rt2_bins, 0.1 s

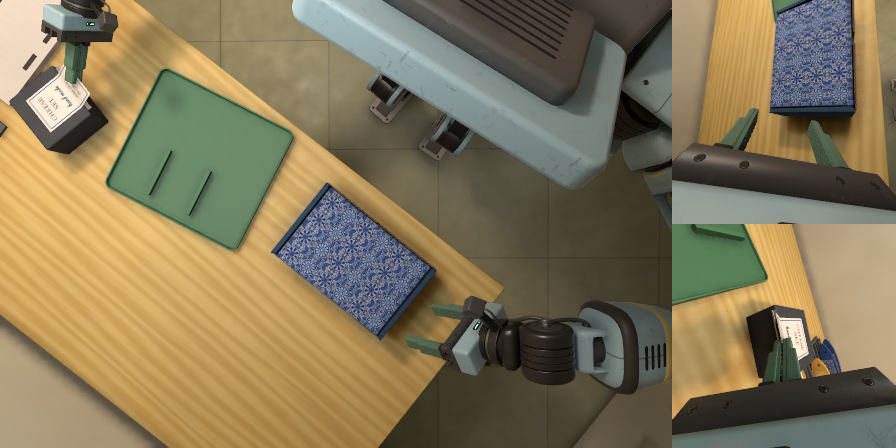R 558 -540 91, 87 21 -45, 48 -12 87, 0. L 518 238 171, 40 -53 -74, -82 15 -55, 70. Base. Camera 454 22 1015, 3 -1 -100, -61 79 -2

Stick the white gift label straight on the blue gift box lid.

0 128 128 128 128 128 128 244 128 128 128 128 128 128 93 128 128 128
